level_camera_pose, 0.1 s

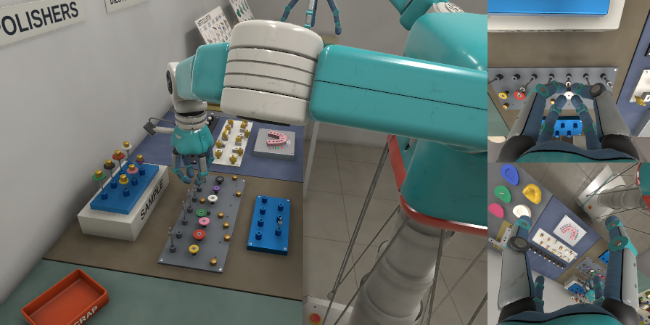R 175 159 884, 0 100 0, -26 0 -97, 126, tips 0 -73 123, 72 0 123, 0 72 123, -72 0 123. L -91 416 573, 0 100 0, -59 0 81, 15, tips 0 14 123, 14 0 123, 0 -14 123, -14 0 123. Camera 1341, 2 55 84, 100 -4 0
R544540471500600500474500403126t500500500i500500500m500500500r500500500 L477604393500600500441500581015t500500500i500500500m500500500r500500500

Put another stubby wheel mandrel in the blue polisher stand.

L477604393500600501441499581015i499500500r501500500
